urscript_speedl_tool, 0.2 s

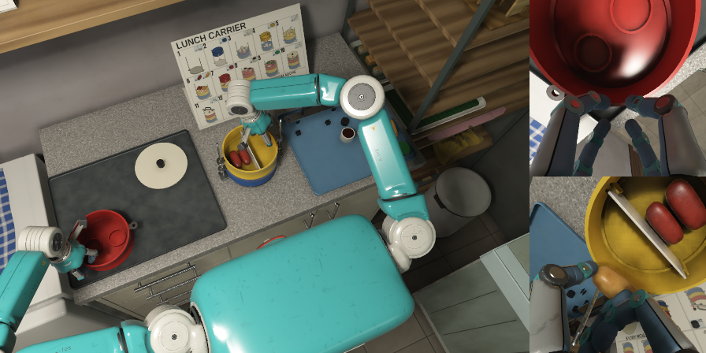R 0 995 624, 27 96 12, -41 0 91, 66, tips 0 -37 123, -17 0 79, 0 43 123, 11 0 102. L -488 1073 262, 2 100 2, 92 -2 40, 27, tips 0 20 123, 20 0 123, 0 -21 123, -21 0 123. Base. Camera 1156, 0 90 44, 100 0 0

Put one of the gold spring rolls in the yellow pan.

speedl(in_tool([0.033, -0.002, 0.101, 0.00, 0.00, 0.00]), a=5) # right
rq_move(150) # right
set_thumb([0.000, 0.000, 0.000]) # right
set_index([0.000, 0.000, 0.000]) # right
set_middle([0.000, 0.000, 0.000]) # right
set_ring([0.000, 0.000, 0.000]) # right
speedl(in_tool([0.000, 0.000, 0.000, 0.00, 0.00, 0.00]), a=5) # left
rq_move(200) # left
set_thumb([0.000, 0.000, 0.000]) # left
set_index([0.000, 0.000, 0.000]) # left
set_middle([0.000, 0.000, 0.000]) # left
set_ring([0.000, 0.000, 0.000]) # left
set_base([0.000, 0.000, 0.00])
